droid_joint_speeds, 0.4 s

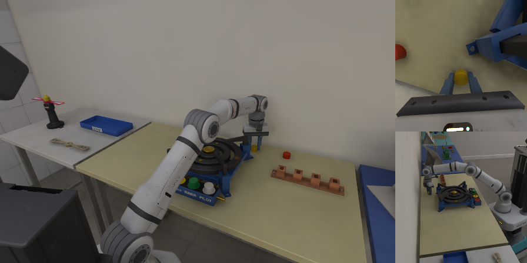R joints 32 48 52 0 80 -42, 647 -368 16, 0 0 -100, -17 99 0, 32. Torso joints 234. Base. Camera -313 -282 560, 88 17 -43, 17 -98 -4

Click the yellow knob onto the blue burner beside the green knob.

[0.00, -0.01, -0.11, 0.00, 0.11, 0.00, 0.83, 0.000, 0.000, 0.000, 0.000]
